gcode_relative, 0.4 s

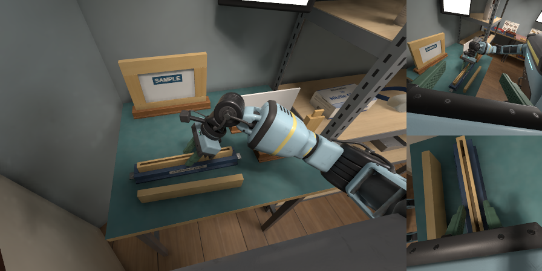R 499 -34 53, 0 55 -83, 100 1 1, 36. L 347 302 393, 33 -91 -25, -94 -34 -1, 110. Base. Head -12 49. Camera 188 -16 512, 64 -13 -76, -21 -98 0

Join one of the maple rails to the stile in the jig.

T1 G91 G1 X-0.9 Y-6.2 Z17.2 A-0.4 B0.1 C-0.4 S36.2
